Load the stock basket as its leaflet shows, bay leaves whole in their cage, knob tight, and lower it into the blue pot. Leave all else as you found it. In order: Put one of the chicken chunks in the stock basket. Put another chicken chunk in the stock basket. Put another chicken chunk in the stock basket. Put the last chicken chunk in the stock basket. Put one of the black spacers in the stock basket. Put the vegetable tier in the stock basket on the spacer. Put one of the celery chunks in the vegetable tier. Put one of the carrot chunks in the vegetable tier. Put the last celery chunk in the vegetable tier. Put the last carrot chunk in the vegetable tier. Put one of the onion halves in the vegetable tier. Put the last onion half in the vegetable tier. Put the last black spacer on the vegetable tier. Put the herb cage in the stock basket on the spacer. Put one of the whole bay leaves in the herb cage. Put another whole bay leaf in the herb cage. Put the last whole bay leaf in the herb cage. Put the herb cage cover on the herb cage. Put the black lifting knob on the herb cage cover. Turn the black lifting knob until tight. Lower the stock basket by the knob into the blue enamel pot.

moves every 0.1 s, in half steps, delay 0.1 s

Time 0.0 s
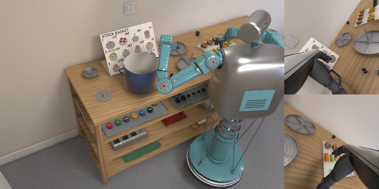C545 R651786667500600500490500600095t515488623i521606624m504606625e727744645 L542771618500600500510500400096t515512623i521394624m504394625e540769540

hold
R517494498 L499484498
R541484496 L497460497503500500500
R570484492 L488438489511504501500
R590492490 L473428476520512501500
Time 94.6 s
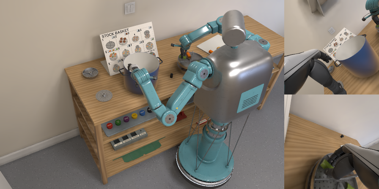C545 R584799657500600499534501594017t516528624i521561625m504560625e642729653 L494758547489594532531534411096t515512623i521394624m504394625e540779491

R500514500
hold
hold
hold
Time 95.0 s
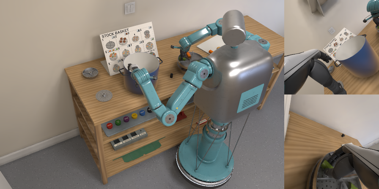C545 R584802657500600499534501594017t516528624i521561625m504560625e642732653 L494758547489594532531534411096t515512623i521394624m504394625e540779491

R500500500t500508498i500495499m500497499
Rt500503500i500498500m500499500
Rt500499500i500501500m500501500
Rt500499500m500501500
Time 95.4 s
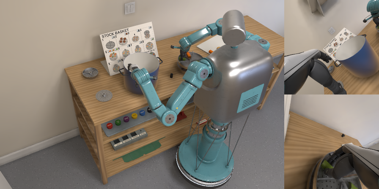C545 R584802657500600499534501594018t515527625i522561626m504561626e642732653 L494758547489594532531534411096t515512623i521394624m504394625e540779491

Rt500499500i500502500m500502500
Rt500498500i500503500m500503500
Rt500495500i500507500m500507500
Rm500507500
Rt500499500
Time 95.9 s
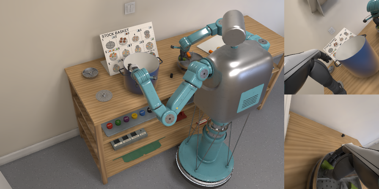C545 R584802657500600499534501594028t515523625i522567626m504567626e642732653 L494758547489594532531534411096t515512623i521394624m504394625e540779491

hold
hold
hold
R500470500t500496500i500505500m500505500
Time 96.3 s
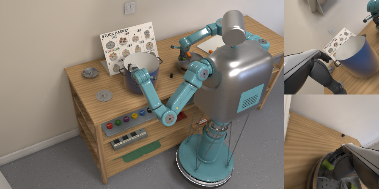C545 R584802657500600499534501594031t515523625i522569626m504570626e642732653 L494758547489594532531534411096t515512623i521394624m504394625e540779491

R505440503t500492500i500509500m500509500
R538442522500508500500
R575462543500516500500
R600486559500522500500e582480542
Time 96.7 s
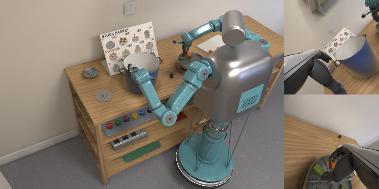C545 R589792660500600500537501593046t515516625i522578626m504578626e646727656 L493758547489594533531534411096t515512623i521394624m504394625e540779491

R608502562502524499500e584472535
R611510565500524497500e590474530
R611512565499524498500e591486524
R611514565500526500500
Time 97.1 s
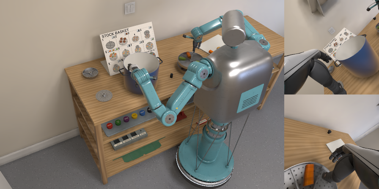C545 R612792674500600500553500585048t515515625i522578626m504579626e664722664 L493758547489594533531534411096t515512623i521394624m504394625e540779491

R612514564500526500500
R612516564499524498500
R609518564500524497500e586506501
R601528558502522499500e572508498
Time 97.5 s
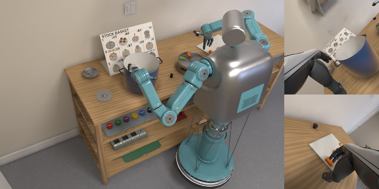C545 R636795688499600499567501574048t515515625i522578626m504579626e686723667 L494758547489594533531534411096t515512623i521394624m504394625e540779491

R586538549500520500500
R552550532
R518552511
R500536500502500499500
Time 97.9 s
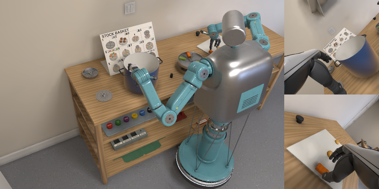C545 R651804697499600499575501566048t515515625i522578626m504579626e698727667 L494758547489594532531534411096t515512623i521394624m504394625e540779491

hold
R500500500
hold
hold
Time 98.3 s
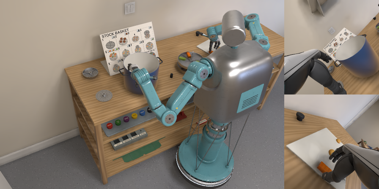C545 R651807697500600500575500566048t515515625i522578626m504579626e697729667 L494758547489594532531534411096t515512623i521394624m504394625e540779491

hold
R500512500500502500500t500507500i500494500m500494500
R499524498
R497528500500502500500i500494500m500494500
R498526501t500505500i500494500m500494500
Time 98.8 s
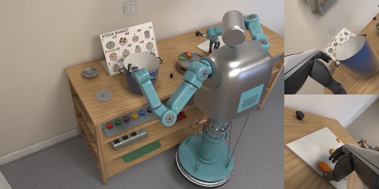C545 R651810696500600500576500565038t515520625i522574626m504574626e696731667 L494758547489594532531534411096t515512623i521394624m504394625e540779491

R500520500t500504500i500494500m500494500
R502514499t500504500i500494500m500494500
R500508500t500505500i500494500m500494500
Rt500505500i500494500m500494500
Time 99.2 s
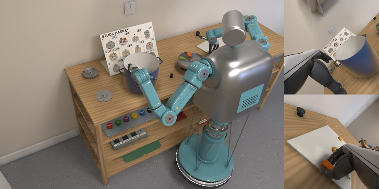C545 R651814696500600500576500565026t516525625i522567626m504567626e695733667 L494758547489594532531534411096t515512623i521394624m504394625e540779491

Rt499500500m500499500
Rt500504499i499497499m500498499
Rt500509497i499495498m500497498
Rt501513496i499494497
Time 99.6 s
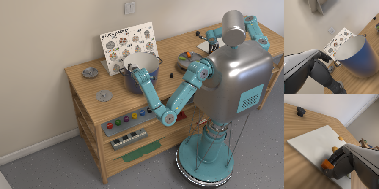C545 R651814697500600500576500565022t515526625i521563626m504564626e695734667 L494758547489594532531534411096t515512623i521394624m504394625e540779491

R500494500t501512497i500494498
R500468500i500493498m501496498
R497442497500496500500
R486434481500476500500m500495499
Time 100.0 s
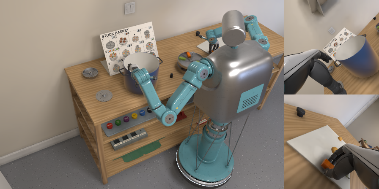C545 R651812696500600500576500565021t515528624i521564625m504564625e696732667 L494758547489594532531534411096t515512623i521394624m504394625e540779491

R470442463500454500500
R462452454500442500500
R461462449500438500500e513468494
R459468448500438500500
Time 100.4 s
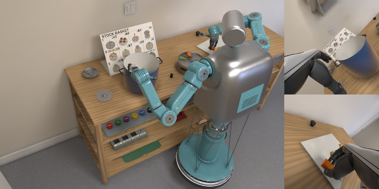C545 R646799690500600500555500584020t515527624i521563625m504564626e700726666 L494758547489594532531534411096t515512623i521394624m504394625e540779491

R459470448499436498500
R459470448499436498500
R459470448500436500500
R459472448498438501500e513480494
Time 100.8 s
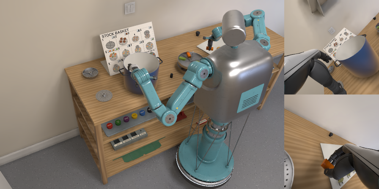C545 R637792679501600500510500599020t515527624i521563625m504564626e702721665 L494758547489594532531534411096t515512623i521394624m504394625e540779491

R458472449498438501500e510478494
R459472451498436501500e513482494
R461470449498436501500
R459470448500436500500
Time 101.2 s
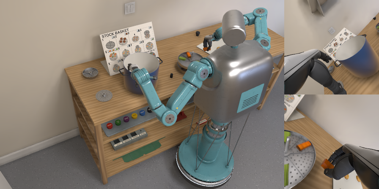C545 R628786667500600500463500593020t515527624i521563625m504564626e705717664 L493758547489594532531534411096t515512623i521394624m504394625e540778491

R459470448500436500500
R459472448498438501500e500478494
R459472448498438501500e496476495
R458472449500436500500
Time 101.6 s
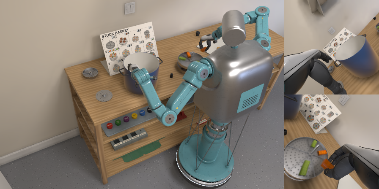C545 R620780656500600500425500566020t516527624i521563625m504564626e706713663 L494758547489594532531534411096t515512623i521394624m504394625e540779491

R459474451499436498500
R459478451497436500500
R458484449498436501500
R459502448500436500500
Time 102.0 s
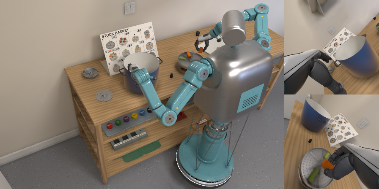C545 R611774645501600500403501524020t516527624i521563625m504564626e702709663 L494758547489594532531534411096t515512623i521394624m504394625e540779491

R462524451500440500500e447510509
R475562469498460501500e455530513
R489592488498482501500
R497590497
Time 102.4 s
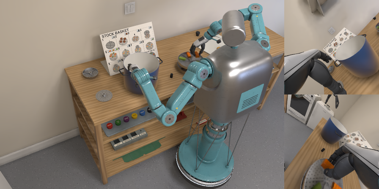C545 R603780635500600500401500484020t516527624i521563625m504564626e692712665 L493758547489594532531534411096t515512623i521394624m504394625e540779491

R502568499
R502536499
hold
hold
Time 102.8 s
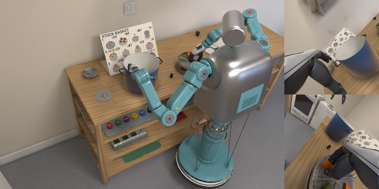C545 R603795635500600500402500482020t516527624i521563625m504564626e689721667 L493758547489594532531534411096t515512623i521394624m504394625e539779491

hold
R497510500500502500500
R494522500500506500500
R496528501
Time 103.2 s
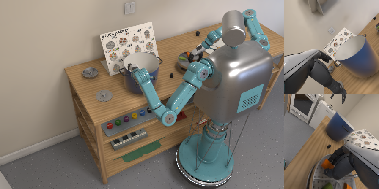C545 R603796635500600500401500483020t516527624i521563625m504564626e689722667 L494758547489594532531534411096t515512623i521394624m504394625e539779491

R498526501
R500520500502502499500
R500514500
hold
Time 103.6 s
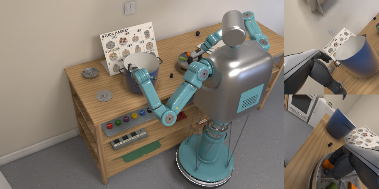C545 R602801635501600500401501485020t516527624i521563625m504564626e687726668 L494758547489594532531534411096t515512623i521394624m504394625e539779491

hold
hold
Rt500506499i500497499m500498499
Rt500501500i500499500m500499500
Rt500499500i500501500m500501500
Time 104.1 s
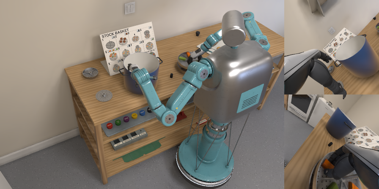C545 R602802635501600500401501485021t515527624i521563625m504564626e687727668 L494758547489594532531534411096t515512623i521394624m504394625e539779491

Rt500499500i500502500m500502500
Rt500498500i500503500m500503500
Rt500498500i500503500m500503500
Rt500496500i500505500m500506500
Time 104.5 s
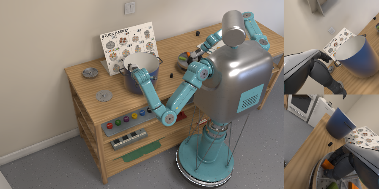C545 R602802635501600500401501485026t515525625i521566625m504566626e687727668 L494758547489594532531534411096t515512623i521394624m504394625e539779491

Rt500498500
hold
Rm501501500
hold
Rm500501499
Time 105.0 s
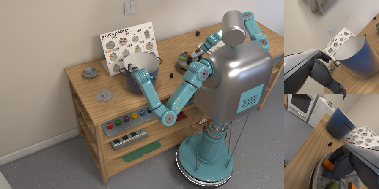C545 R602802635501600500401501485032t515523624i521570625m504571626e687727668 L494758547489594532531534411096t515512623i521394624m504394625e539779491

Rm500501499
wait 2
R500470500t500494500i500506500m500505501e503472497
R501438502t500487500i500511500m500511501e508450493
R514416507500508500500t500489500i500510500e532440491
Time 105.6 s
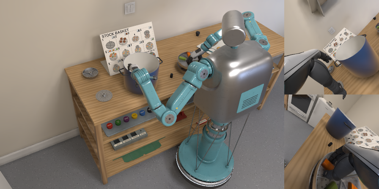C545 R602799635501600500401501485035t515521625i521572626m504572625e687725667 L494758547489594532531534411096t515512623i521394624m504394625e539779491

R533414519500518500500t500494500m500506500e555446487
R564442537500536500500e589472483
R593480551500550500500e611502477
R607506561500558500500e624526471
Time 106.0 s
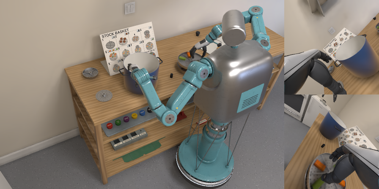C545 R610783639500600500400500500055t515511625i521582625m504582626e699715665 L493758547489594533531534411096t515512623i521394624m504394625e540778491

R606514564500560500500e619534462
R605518565500560500500e609538452
R602520570500560500500e598538445
R597522580500562497500e577534448
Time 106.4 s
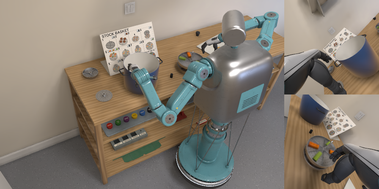C545 R632785652499600500409499542055t515511625i521582625m504582625e725721657 L494758547489594533531534411096t515512623i521394624m504394625e540779491

R588522588500562497500e560528456
R577522597500562497500e537520470
R568522605502562499500e517512485
R560522610502562499500
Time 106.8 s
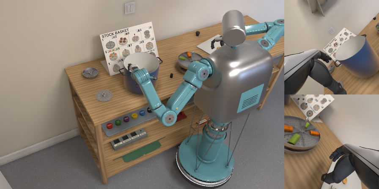C545 R651790671500600499437500577055t515511625i521582625m504582625e739728647 L494758547489594533531534411096t515512623i521394624m504394625e540779491

R552522614502560499500
R548522615502560499500
R547524614502558499500
R539536602502552499500
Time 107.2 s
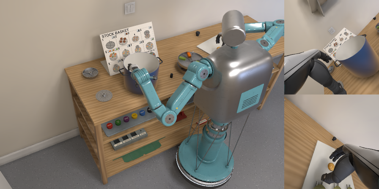C545 R662794695500600499477500597055t515511625i521582625m504582625e736728649 L494758547489594532531534411096t515512623i521394624m504394625e540779491

R532550581502542499500
R518558548502524499500e466508525
R507556517e475508517
R500534503
